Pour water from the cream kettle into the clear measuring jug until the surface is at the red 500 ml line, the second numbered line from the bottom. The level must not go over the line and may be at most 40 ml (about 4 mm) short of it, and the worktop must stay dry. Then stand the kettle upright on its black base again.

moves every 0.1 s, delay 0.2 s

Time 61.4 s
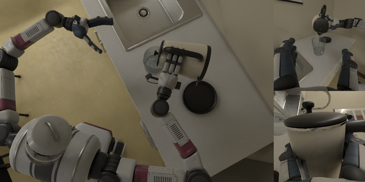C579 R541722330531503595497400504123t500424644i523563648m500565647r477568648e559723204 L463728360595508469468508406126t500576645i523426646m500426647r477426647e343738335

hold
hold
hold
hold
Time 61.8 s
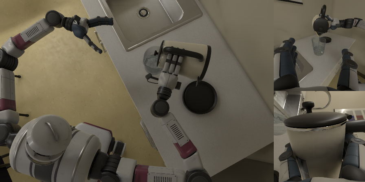C579 R541722330531503595497400504123t500424644i523563648m500565647r477568648e559723204 L463728360595508469468508406126t500576645i523426646m500426647r477426647e343738335

hold
hold
hold
R498497500
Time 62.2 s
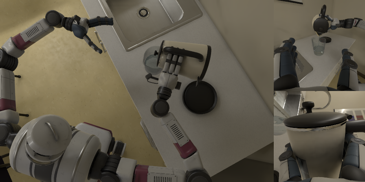C579 R541722330531503595497400504123t500424644i523563648m500565647r477568648e559723204 L463728360595508469468508406126t500576645i523426646m500426647r477426647e343738335

R498497500500500497500
hold
hold
hold
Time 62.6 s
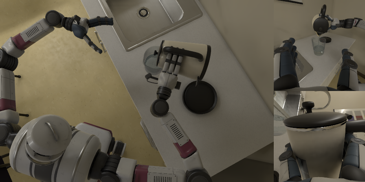C579 R540721331531502595497400504123t500424644i523563648m500565647r477568648e559723204 L463728360595508469468508406126t500576645i523426646m500426647r477426647e343738335

hold
hold
hold
hold
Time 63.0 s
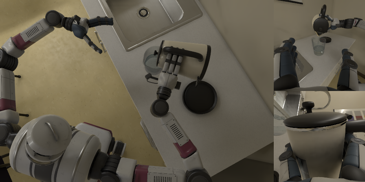C579 R540721331531502595497400504123t500424644i523563648m500565647r477568648e559723204 L463727360595508469468508406126t500576645i523426646m500426647r477426647e343738335

R499497499499500497500
R498497499
R498497500499500496500
R498497500499500496500
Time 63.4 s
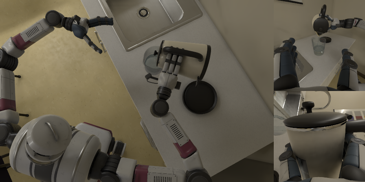C579 R540721330531503595496400504123t500424644i523563648m500565647r477568648e559723204 L463727360595508469468508406126t500576645i523426646m500426647r477426647e343738335

R498497500499500496500
hold
R498497500499500496500
R498497500
